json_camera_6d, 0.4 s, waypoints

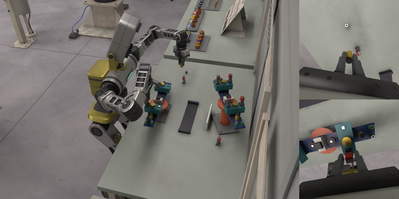R -15 2 1831, 5 77 64, -30 62 -72, 30. L 214 -242 2171, 6 76 65, 62 49 -62, 16. Base. Camera 2206, -5 -76 -64
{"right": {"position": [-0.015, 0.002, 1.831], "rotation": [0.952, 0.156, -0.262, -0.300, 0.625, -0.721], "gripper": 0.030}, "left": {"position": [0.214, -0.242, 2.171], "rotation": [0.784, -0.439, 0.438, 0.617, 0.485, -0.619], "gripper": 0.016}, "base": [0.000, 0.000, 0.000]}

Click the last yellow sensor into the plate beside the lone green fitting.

{"right": {"position": [0.042, -0.006, 1.788], "rotation": [0.936, 0.146, -0.321, -0.339, 0.619, -0.708], "gripper": 0.030}, "left": {"position": [0.154, -0.182, 2.093], "rotation": [0.705, -0.484, 0.519, 0.708, 0.431, -0.559], "gripper": 0.000}, "base": [0.000, 0.000, 0.000]}
